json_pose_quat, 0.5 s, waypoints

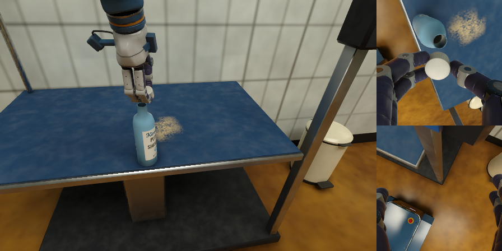R 533 -231 307, 44 25 -86, 47 -88 -2, 126, tips 0 -75 146, 12 74 147, -12 74 147. L 606 403 234, 28 -12 -95, 91 -28 30, 23, tips 0 20 145, 12 -20 146, -12 -20 146. Camera 162 392 441, 81 -16 -57, -18 -98 3
{"right": {"position": [0.533, -0.231, 0.307], "rotation": [0.071, -0.937, -0.231, -0.251], "gripper": 0.126, "thumb": [0.000, -0.075, 0.146], "index": [0.012, 0.074, 0.147], "middle": [-0.012, 0.074, 0.147]}, "left": {"position": [0.606, 0.403, 0.234], "rotation": [0.133, 0.797, 0.584, 0.079], "gripper": 0.023, "thumb": [0.000, 0.020, 0.145], "index": [0.012, -0.020, 0.146], "middle": [-0.012, -0.020, 0.146]}}

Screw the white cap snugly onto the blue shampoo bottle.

{"right": {"position": [0.533, -0.232, 0.307]}, "left": {"position": [0.617, 0.418, 0.223], "gripper": 0.008, "thumb": [0.000, 0.012, 0.142], "index": [0.012, -0.014, 0.144], "middle": [-0.012, -0.014, 0.144]}}
